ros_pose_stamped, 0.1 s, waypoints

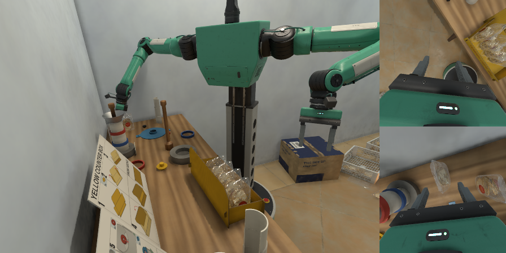R 340 -679 148, 24 -25 -94, -72 -69 0, 76. L 414 439 257, 30 1 -95, 5 -100 0, 69. Base. Camera 1131 437 621, -75 -52 -40, -54 84 -8
right_pose: {position: {x: 0.3402, y: -0.6788, z: 0.1485}, orientation: {x: 0.906, y: -0.385, z: 0.165, w: 0.070}}
right_gripper: {position: 0.0761}
left_pose: {position: {x: 0.4143, y: 0.4391, z: 0.2575}, orientation: {x: -0.988, y: -0.024, z: -0.151, w: 0.004}}
left_gripper: {position: 0.0687}
base: {forward: 0.0000, left: 0.0000, turn_left: 0.000}

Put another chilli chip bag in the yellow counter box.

right_pose: {position: {x: 0.3602, y: -0.6994, z: 0.0902}, orientation: {x: 0.903, y: -0.390, z: 0.163, w: 0.072}}
right_gripper: {position: 0.0745}
left_pose: {position: {x: 0.4147, y: 0.4384, z: 0.2577}, orientation: {x: -0.988, y: -0.024, z: -0.151, w: 0.004}}
base: {forward: 0.0000, left: -0.0001, turn_left: -0.001}
